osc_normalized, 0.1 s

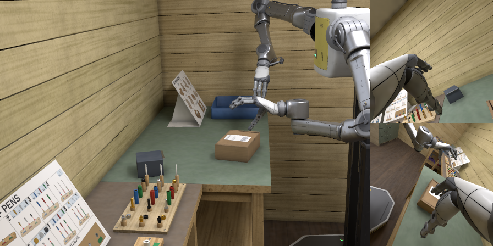R 345 -183 228, 0 0 -100, 33 94 0, 104, tips 9 -10 133, 25 110 136, 7 112 135, -12 113 131. L 489 197 235, 80 -10 -59, -60 -5 -80, 104, tips 9 10 133, 25 -111 135, 6 -113 136, -11 -113 132. Base. Camera 648 1961 720, 4 -96 -27, -100 -3 -5

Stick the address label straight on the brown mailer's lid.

done
